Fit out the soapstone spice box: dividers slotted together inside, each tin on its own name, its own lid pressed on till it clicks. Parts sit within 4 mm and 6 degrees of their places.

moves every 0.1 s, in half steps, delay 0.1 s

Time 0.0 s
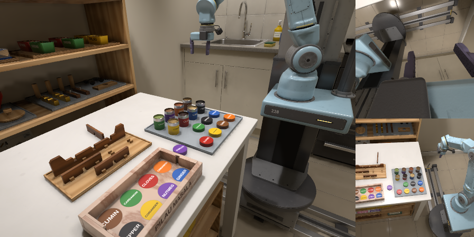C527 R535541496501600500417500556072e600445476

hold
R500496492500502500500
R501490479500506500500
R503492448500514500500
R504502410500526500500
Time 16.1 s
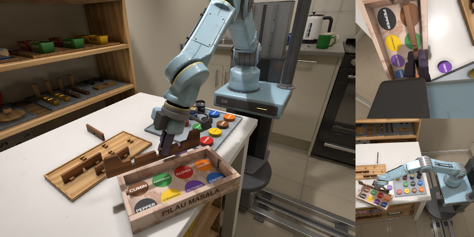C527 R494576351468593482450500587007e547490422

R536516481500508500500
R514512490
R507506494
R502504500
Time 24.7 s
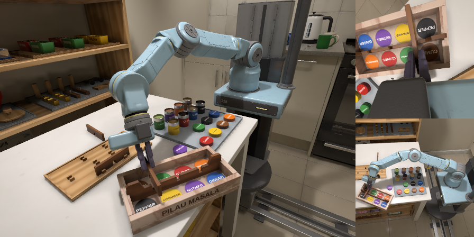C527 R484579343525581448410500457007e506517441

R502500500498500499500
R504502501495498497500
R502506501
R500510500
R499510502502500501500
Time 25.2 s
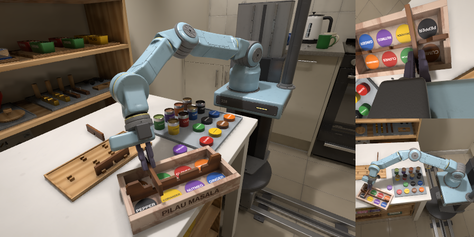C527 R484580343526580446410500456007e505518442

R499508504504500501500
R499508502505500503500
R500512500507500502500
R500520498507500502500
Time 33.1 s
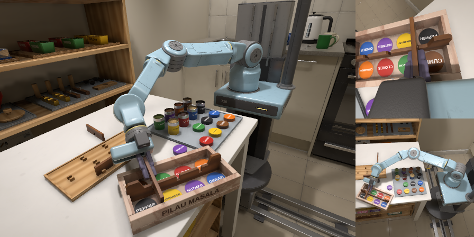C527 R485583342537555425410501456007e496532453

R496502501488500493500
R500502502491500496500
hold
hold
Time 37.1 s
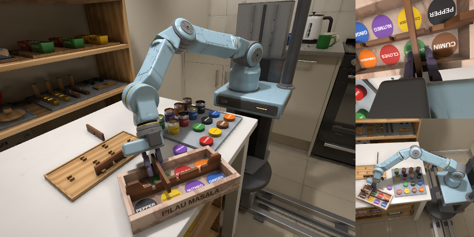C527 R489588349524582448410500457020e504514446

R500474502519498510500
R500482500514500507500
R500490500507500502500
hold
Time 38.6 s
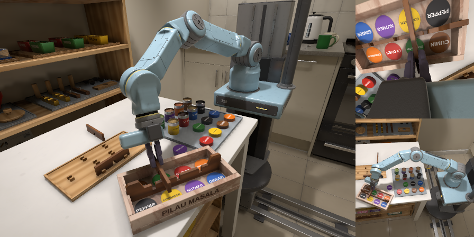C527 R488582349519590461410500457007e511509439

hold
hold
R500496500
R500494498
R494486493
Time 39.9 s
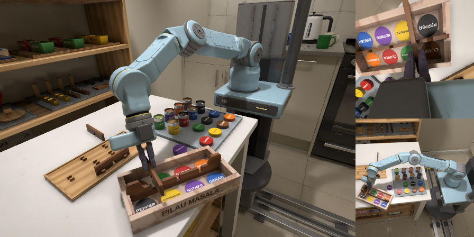C527 R485579343522587456410501456007e511516436

hold
hold
R498506499
R498510499500500502500
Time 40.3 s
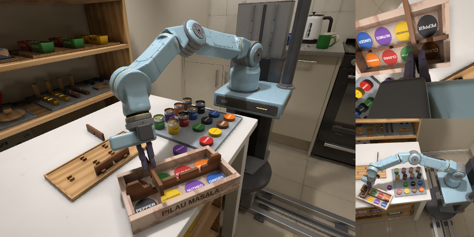C527 R484579343522587456410500456007e511516436

R500514498
R500512500
R499510502502500501500
R497506503504500501500
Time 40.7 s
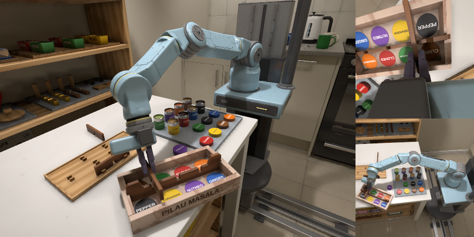C527 R484582343521587456410500456007e511518435

R500506500505500503500
R500510500507500502500
R500514500507500502500
R500520500505500503500
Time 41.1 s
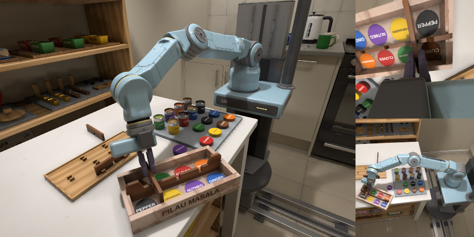C527 R484584343520589460410500456007e512519434

R500524500
R500524500
R500520500
R500514500
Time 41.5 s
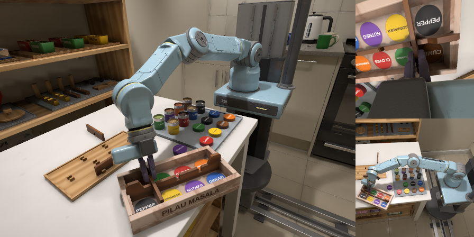C527 R484589343519590461410500456007e513522432

R500510500
hold
hold
R500504500500500500512
R500502500
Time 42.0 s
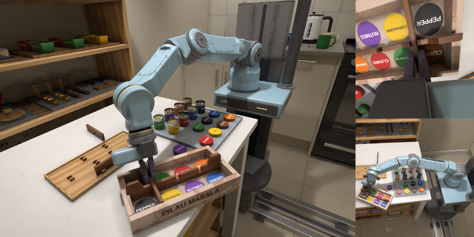C527 R484589343519590461410500456007e513522432

R500496500
R502490501
R502482501
R499470502500502500500
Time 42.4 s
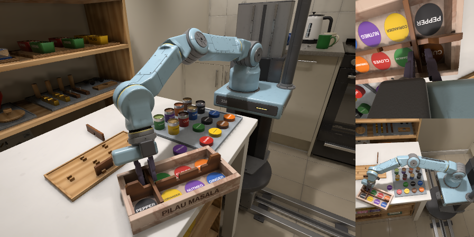C527 R484589343519590461410500456019e512521432

R490454509502510500500
R478448520505522503500e498452517
R458460539513544503500e499446523
R442482556519564503500
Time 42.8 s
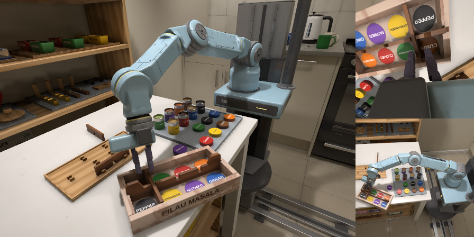C527 R482580345515591461407499464019e513514435

R428502567523576502500
R429514571524580498500
R431524571523578494500
R439524563521568495500
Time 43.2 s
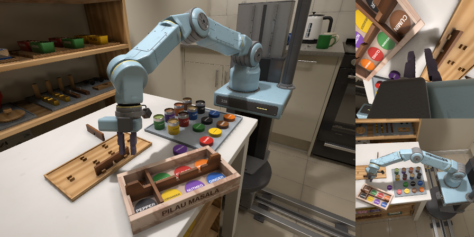C527 R468579359496596474402501518019e514507437

R458520546515550494500
R474516529509534496500
R483510516505520497500
R494506508503508497500
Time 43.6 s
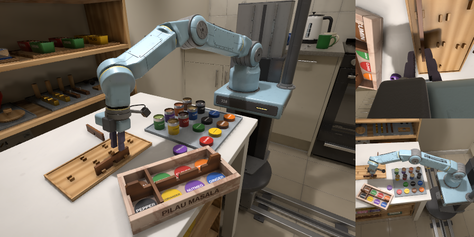C527 R457583370492599488416500555019e513511436

R497502503502502500500
hold
hold
hold
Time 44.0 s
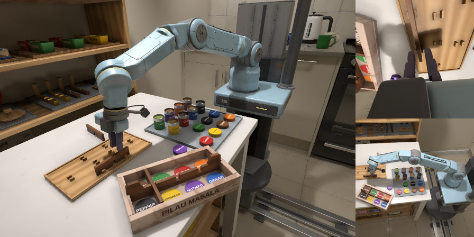C527 R456584371493599489419500558019e512513435

hold
R500512502
R499524502502500500500
R499532502
R499532502
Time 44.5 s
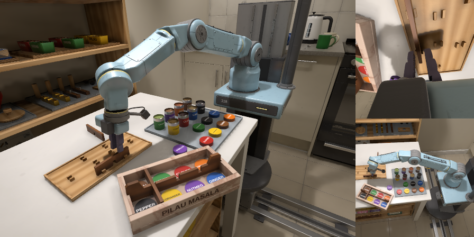C527 R456587371493599490419500558019e512514435

R497522503
R496510501500500500481
hold
hold
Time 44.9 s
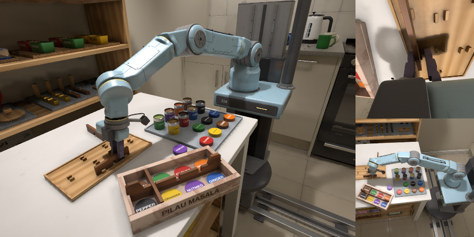C527 R456591371493599490419500558016e511517435

hold
hold
R500498500
R500494500
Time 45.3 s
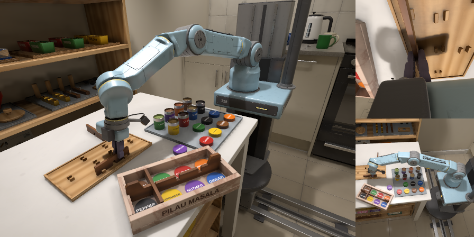C527 R456591371493599490419500558007e511517435

R500482500
R504468499500498500500
R520450491498486500500
R544440479498470500500
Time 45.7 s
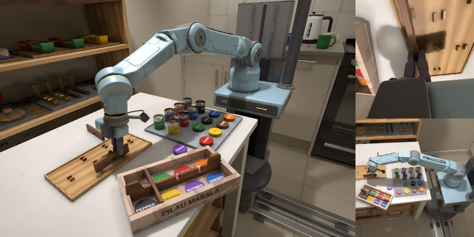C527 R456589371493599490419500558007e512515435

R575446463499446502500
R600460448496428501500
R612476443494420501500
R614490443494418500500
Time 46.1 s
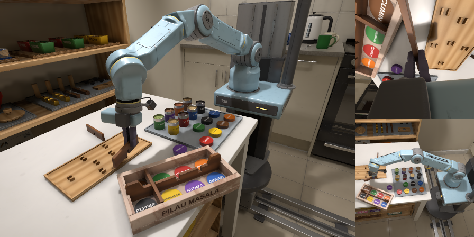C527 R468577365495599487405499531007e518503435

R604502447496424499500
R586512458496438499500e509506487
R561518470498458499500
R533518484498476499500
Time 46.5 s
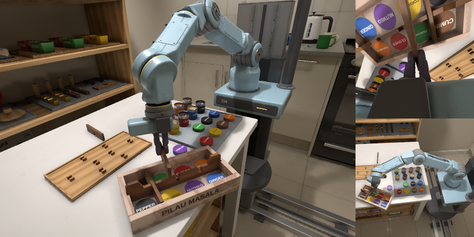C527 R494576353506598483405500468007e522500432

R515514492
R504508499500496500500
R500504500
R500502500
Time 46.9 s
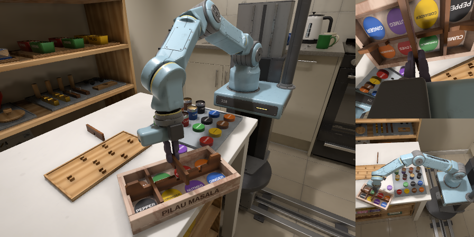C527 R498579350508598483410500457007e522502431

hold
R500500500
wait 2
R501506498
R501512498500500498500
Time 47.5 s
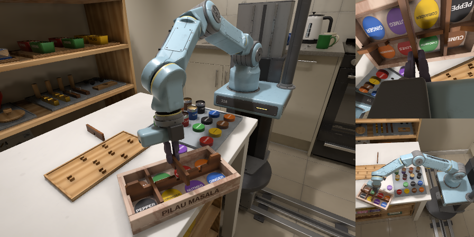C527 R498580350508598483410500457007e522502431

R501514498
R500512500
R500510502502500501500
R499508504
